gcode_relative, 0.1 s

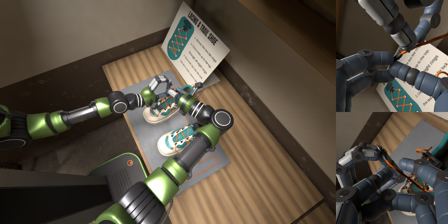R 543 163 242, 0 86 -52, 71 -36 -60, 0, tips 0 -7 144, 12 17 146, -12 -21 97. L 551 210 246, 95 8 29, 30 -32 -90, 0, tips 0 5 129, 12 -7 131, -12 -3 129. Base. Camera 361 -136 800, 19 37 -91, 89 -45 0

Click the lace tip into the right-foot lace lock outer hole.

T1 G91 G1 X-1.4 Y3.5 Z1.5 A-2.0 B-1.1 C-2.5 S0.0
T2 M100 (thumb) 0.0 0.1 1.4
T2 M100 (index) 0.0 1.0 -1.0
